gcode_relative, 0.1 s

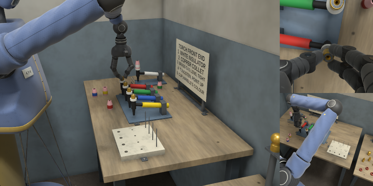R 559 216 139, 0 0 -100, -93 -37 0, 7, tips 0 -16 176, 15 13 177, -15 13 177. Base. Camera 731 -1221 611, -5 93 -37, 100 4 -2

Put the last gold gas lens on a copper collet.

G91 G1 X0.0 Y0.0 Z0.0 A-0.2 B0.0 C-10.7 S0.0
